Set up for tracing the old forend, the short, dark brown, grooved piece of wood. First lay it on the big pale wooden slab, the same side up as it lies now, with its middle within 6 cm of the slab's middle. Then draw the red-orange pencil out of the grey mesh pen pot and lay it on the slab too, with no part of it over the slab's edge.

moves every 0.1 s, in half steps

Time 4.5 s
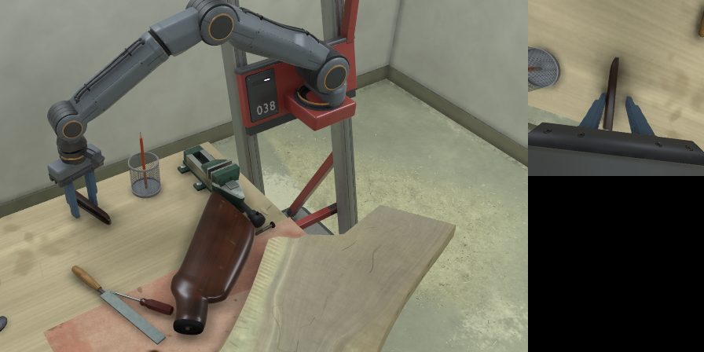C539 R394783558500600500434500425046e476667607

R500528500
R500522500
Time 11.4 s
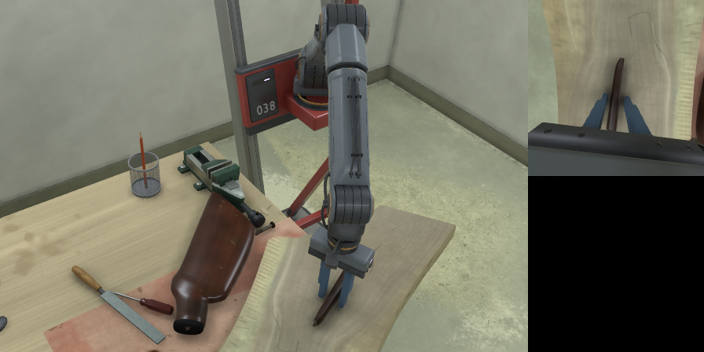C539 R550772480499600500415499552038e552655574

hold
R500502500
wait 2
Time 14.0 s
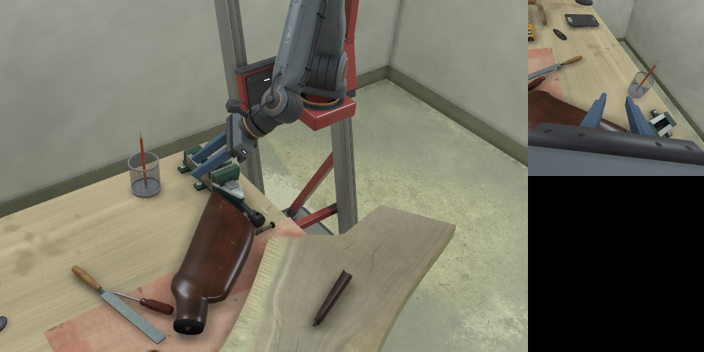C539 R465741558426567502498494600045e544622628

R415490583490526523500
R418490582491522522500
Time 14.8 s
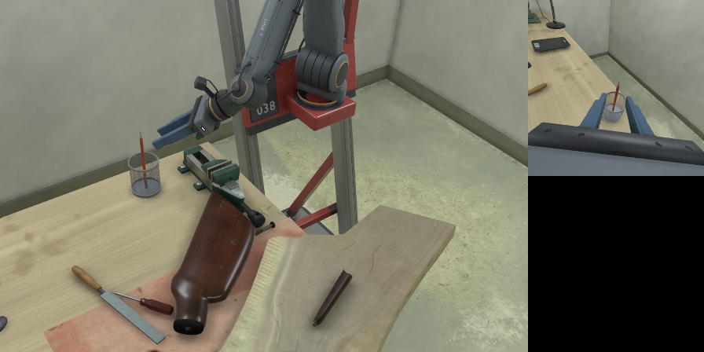C539 R442739581419558509511500599045e540621634

hold
R500500500
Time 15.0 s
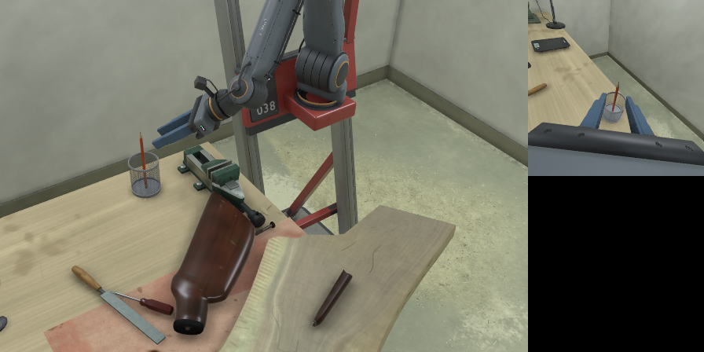C539 R442739581419558509511500599045e540621634

R499502499500502500496
R486510504
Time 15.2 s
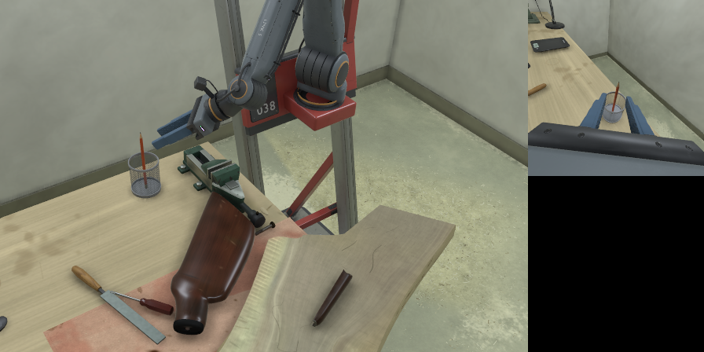C539 R442739581419558510512500599045e540621634

R472522507500500500500
R459530509500500500496
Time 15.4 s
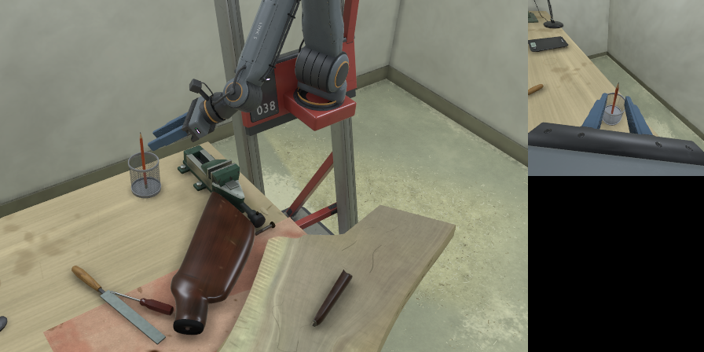C539 R439741582419558510512500599041e537622632

R454534507
R461528505500500500496
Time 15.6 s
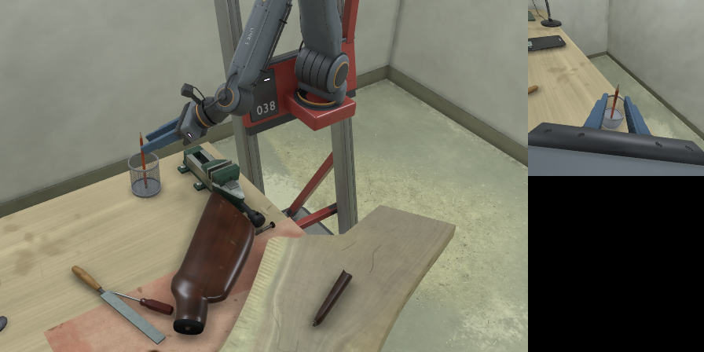C539 R434745582419558510512500599038e533623629

R473518503
R487508502
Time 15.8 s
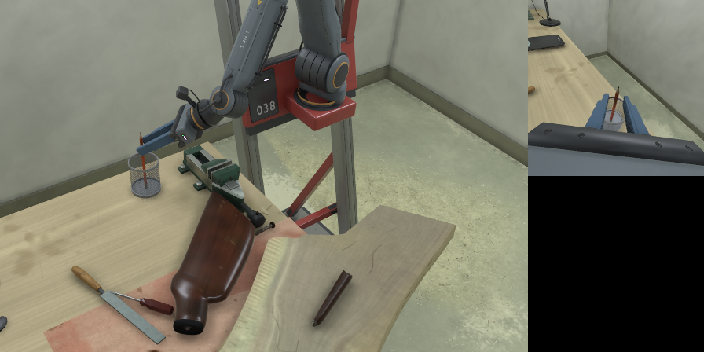C539 R430747583419558510512500599034e531624627

hold
hold
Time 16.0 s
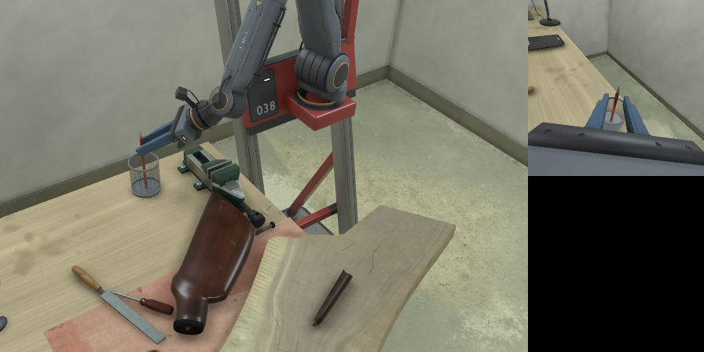C539 R430747583419558510512500599034e530624627

R501500501500500500496
hold
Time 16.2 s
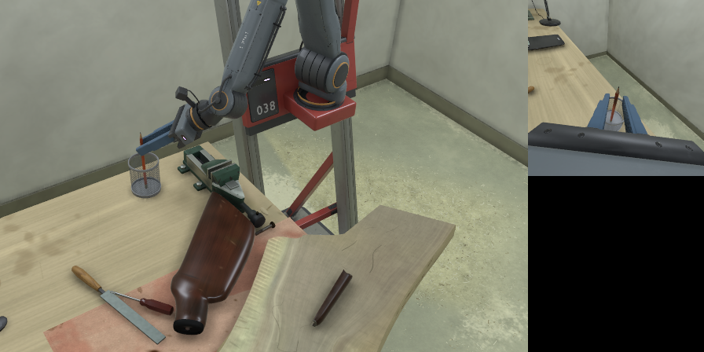C539 R430747583419558510512500599030e530624627

R500500500500500500496
hold
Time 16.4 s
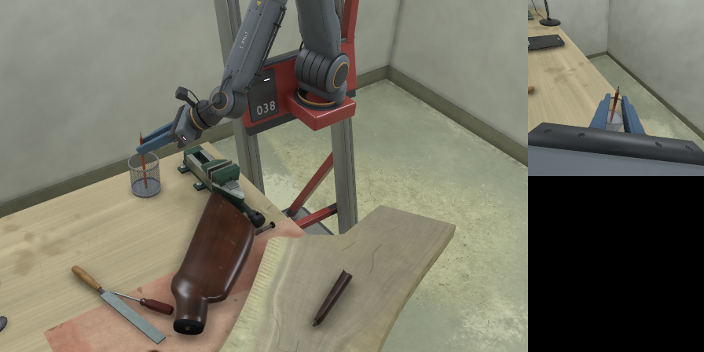C539 R430747583419558510512500599026e530624627

R500500500500500500496
hold
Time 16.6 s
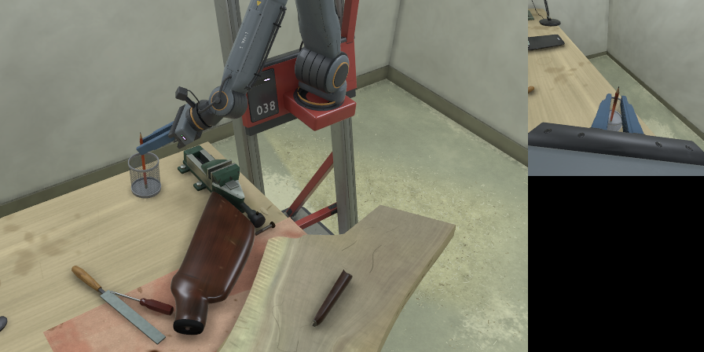C539 R430747583419558510512500599022e530624627

R500500500500500500496
hold
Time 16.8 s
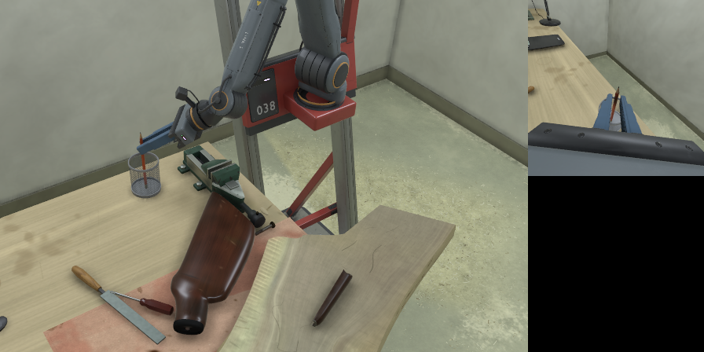C539 R430747583419558510512500599018e530624627

R500500500500500500496
hold
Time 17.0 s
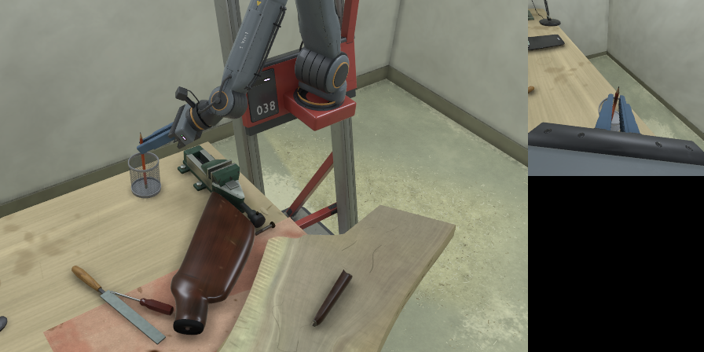C539 R430747583419558510512500599014e530624627

R500500500500500500496
hold
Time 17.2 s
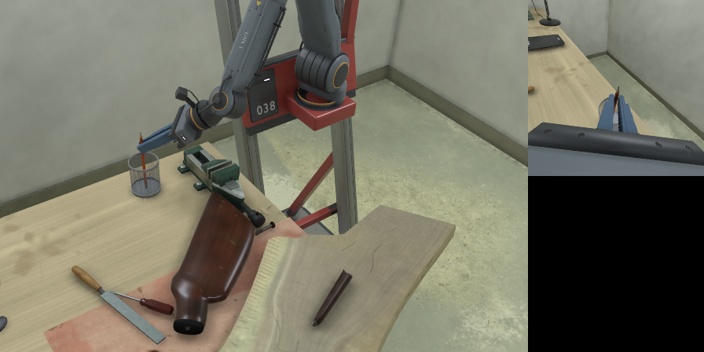C539 R430747583419558510512500599010e530624627

R500498500500500500497
hold
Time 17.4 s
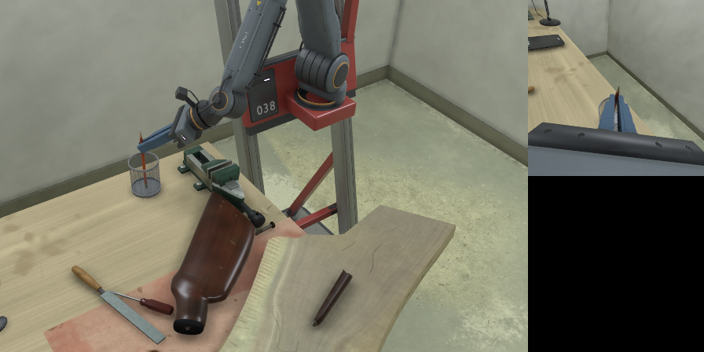C539 R430747583419558510512500599007e530624627

R500500500
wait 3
R500474500
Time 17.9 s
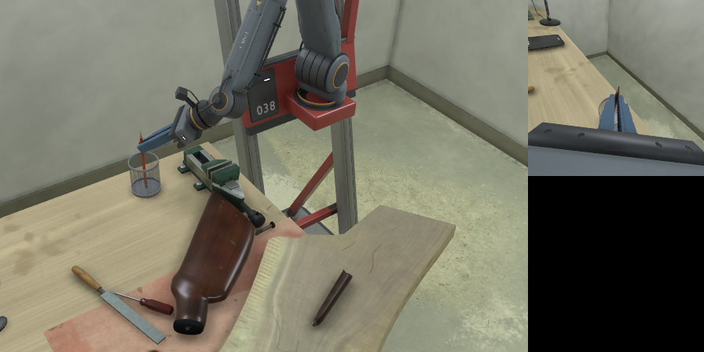C539 R430747583419558510512500599007e530624627

R500444500
R500416500
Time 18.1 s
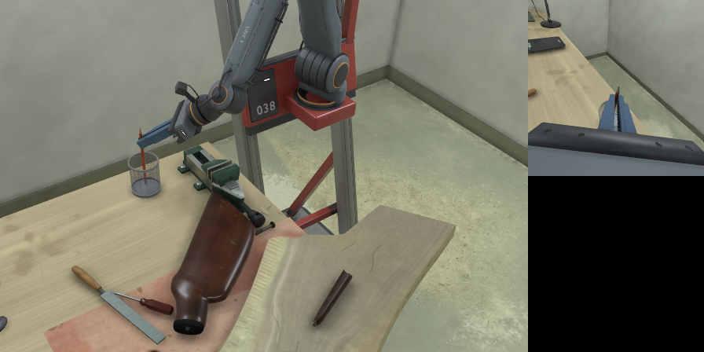C539 R430741583419558510512500599007e533623630

R501404496
R511404488
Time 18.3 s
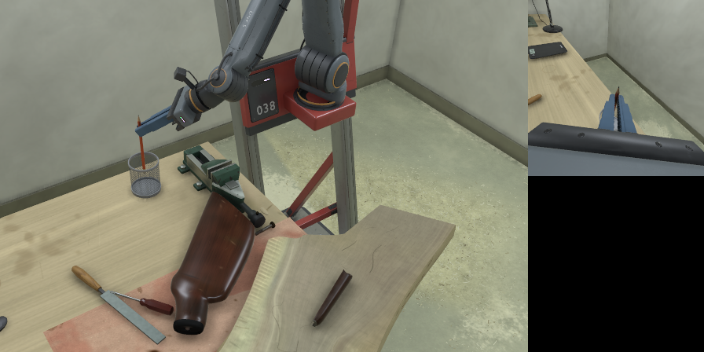C539 R430731583419558510512500599007e539621637

R520422472501498496500
R540462447502496483500
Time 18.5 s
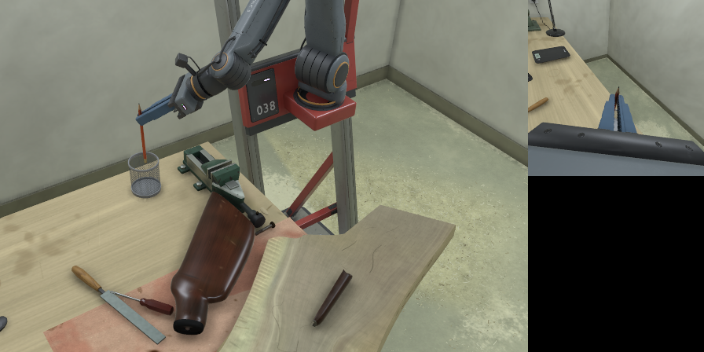C539 R432722580420559509511500599007e543620641

R555502426503494473500
R562522416502492467500
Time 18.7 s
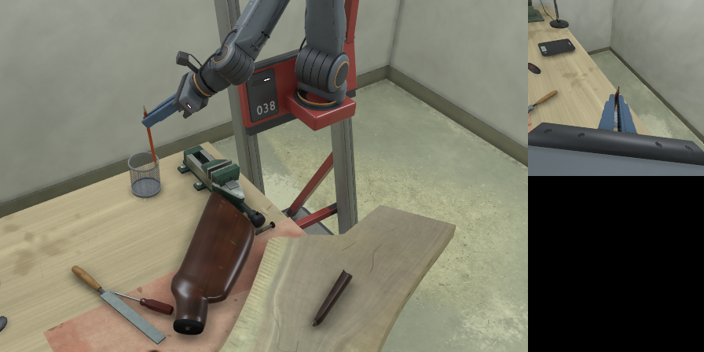C539 R439722572426566508509498600007e543620640

R563528417502492464500
R565530419502492462500
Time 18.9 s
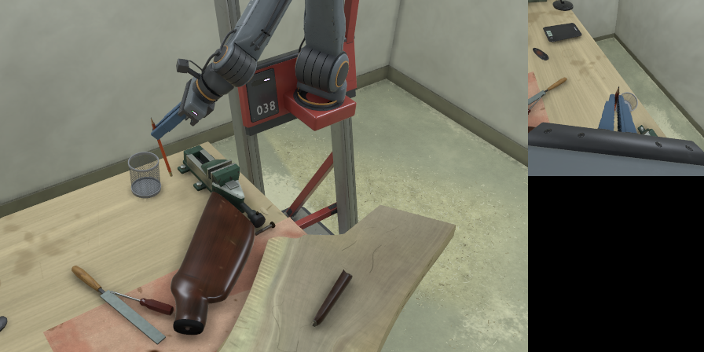C539 R445724563435575507506495600007e541621636

R568532421504492463500
R569532423502492462500
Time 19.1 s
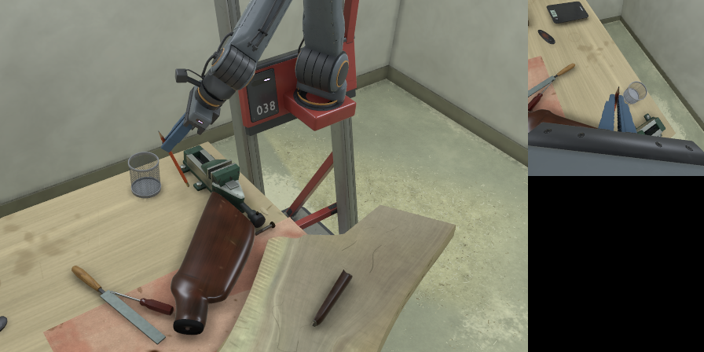C539 R453728555445583507502493600007e540622632

R571534424502492462500
R573532428502492462500
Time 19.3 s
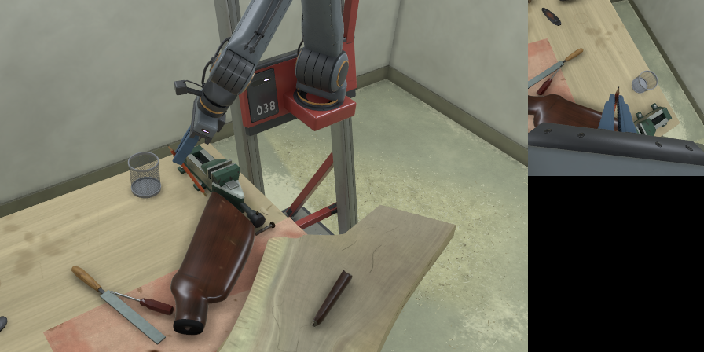C539 R459730549454589506499493600007e537623626

R577532429502492462500
R578532433501492463500
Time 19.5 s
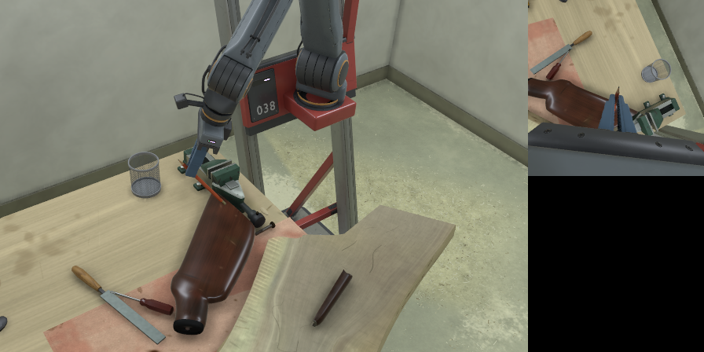C539 R469734539470595506494492599007e535625621

R580534435502492462500
R583534440504492463500
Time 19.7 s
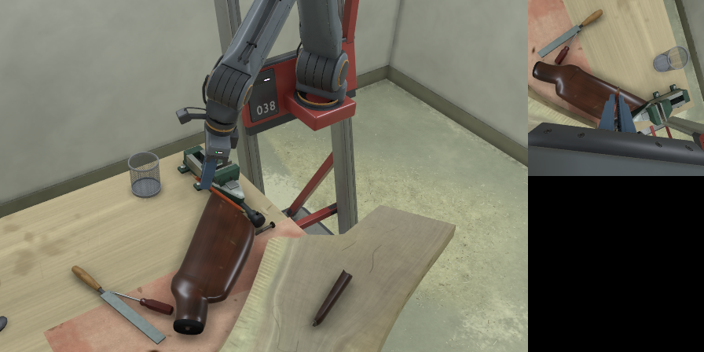C539 R478737532483598506489492599007e533628615

R586534443504492463500
R591532447502494462500
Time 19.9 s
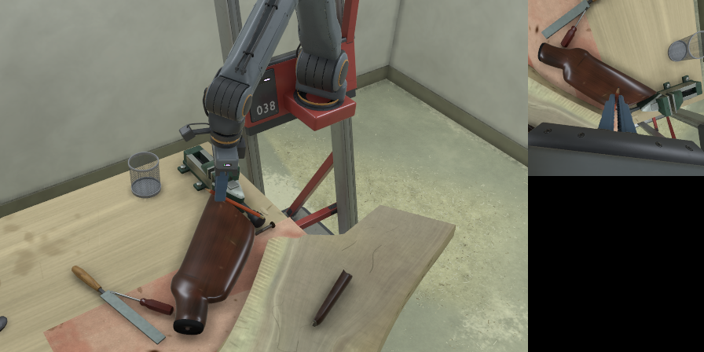C539 R487741526496600508485492599007e532631609

R591532453502494462500
R593532460502492462500
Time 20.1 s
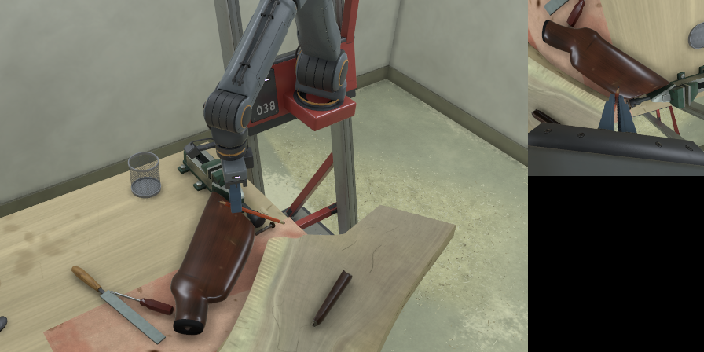C539 R497744521509599509482493598007e530634603

R597534464502492462500
R597534469504494463500
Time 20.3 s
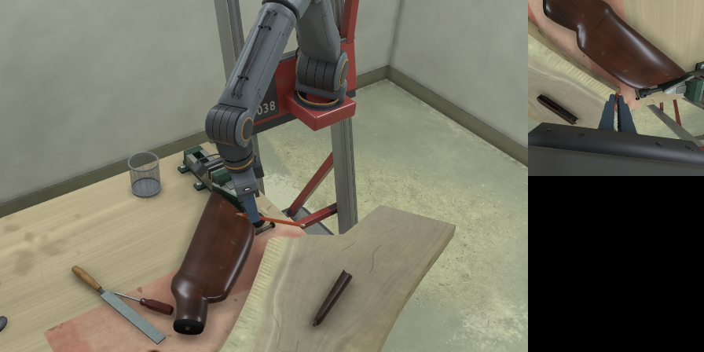C539 R508748516523597510477495597007e529637598

R598534478504494463500
R600536485504492463500
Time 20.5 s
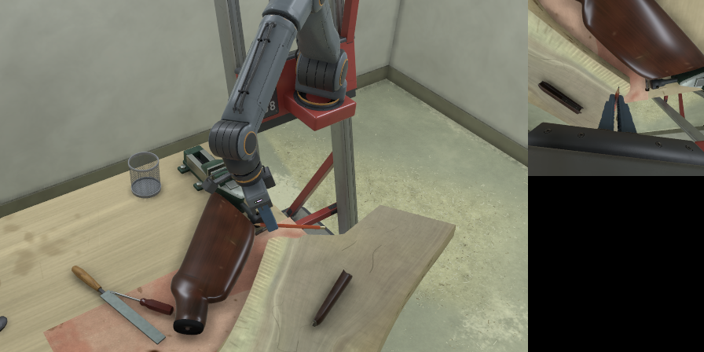C539 R518751514535593513474497597007e529641593

R603538490504494466500
R602544497502496477500
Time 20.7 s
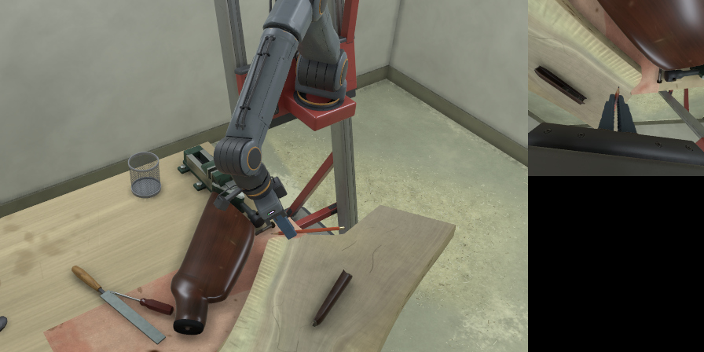C539 R530755513546588515471499596007e529644589

R595550505499498489500
R578554508
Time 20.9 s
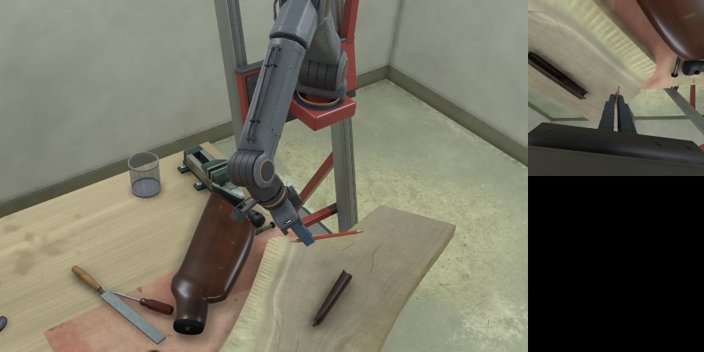C539 R540760513550585516470500595007e532645587

R557554508501502499500
R532544507
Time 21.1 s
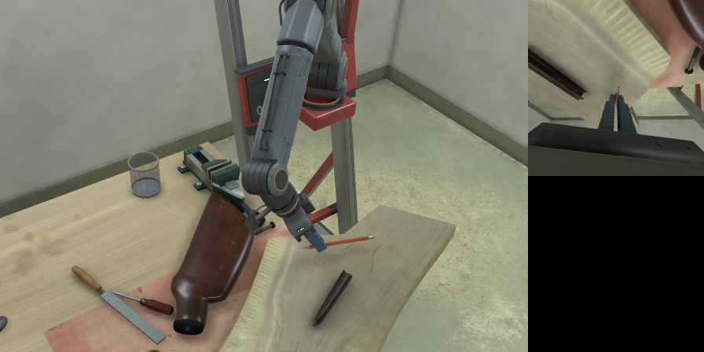C539 R547766514550585516470500595007e534646586

R513534504
R501518501
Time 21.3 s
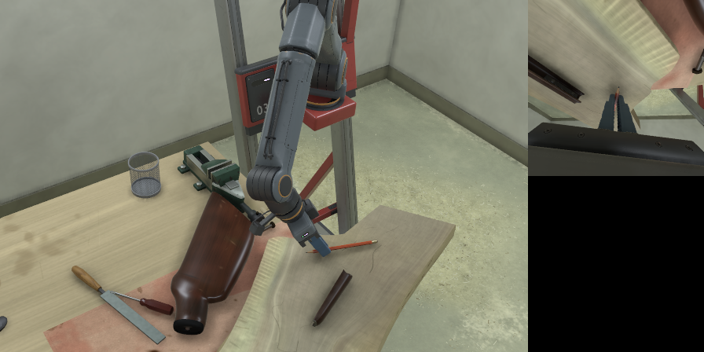C539 R548770514550585516470500596007e534647584

hold
hold
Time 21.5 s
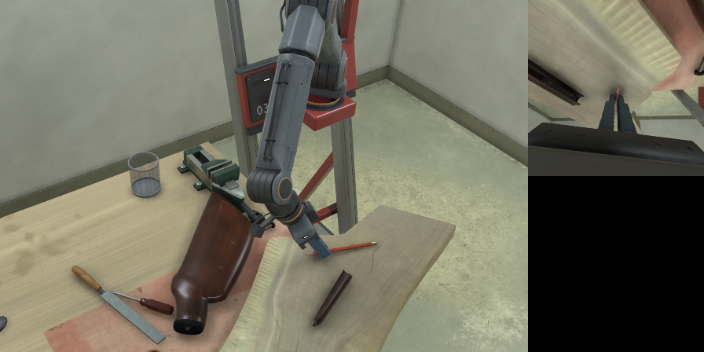C539 R549771514551585516470500596007e534647584

hold
R500500500500500500519
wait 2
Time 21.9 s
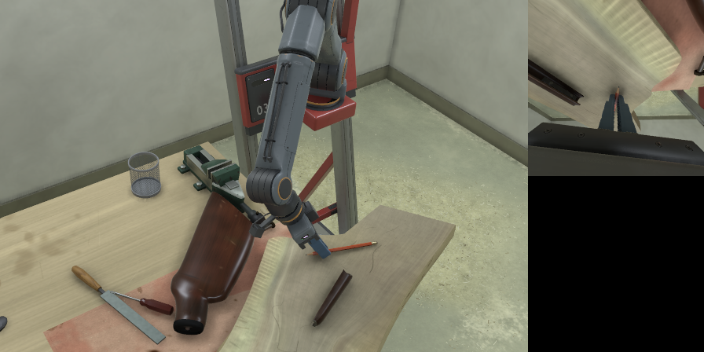C539 R548771514551585516470500596007e534647584

hold
hold
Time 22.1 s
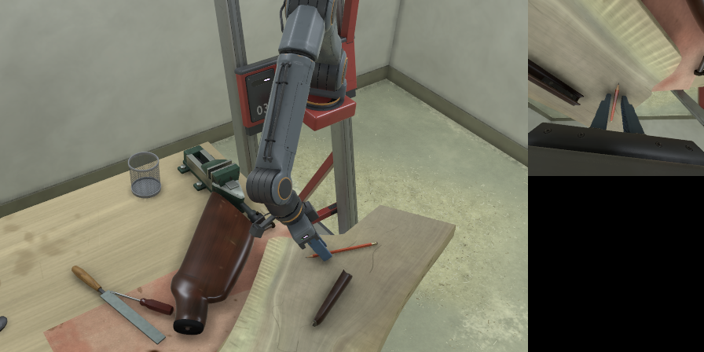C539 R548771514551585516470500596026e534647584

hold
R500496500
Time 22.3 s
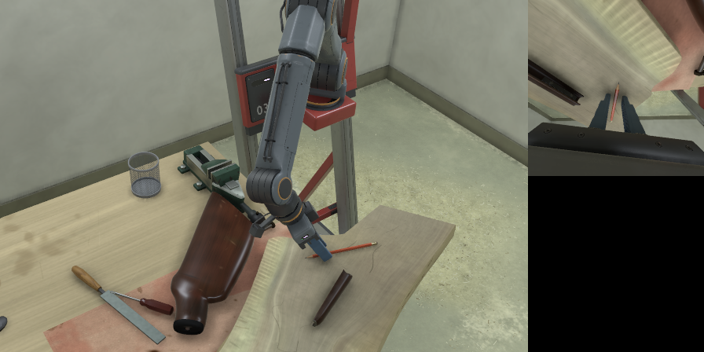C539 R548771514551585516470500596026e534647584

R500480500
R500460500500500500527
